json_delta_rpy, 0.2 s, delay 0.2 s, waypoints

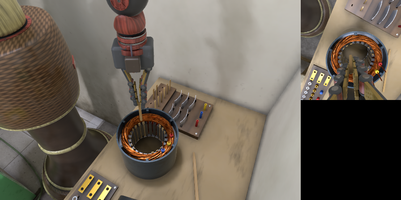R 396 -341 255, -3 -8 -100, 95 -30 0, 6. Camera 335 -710 684, 16 63 -76, 95 -29 -4

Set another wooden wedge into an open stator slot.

{"arm": {"position": {"x": -33.2, "y": -73.5, "z": -35.0}, "rotation": {"roll": -0.7, "pitch": 0.3, "yaw": -28.4}, "grip": 0.00}}
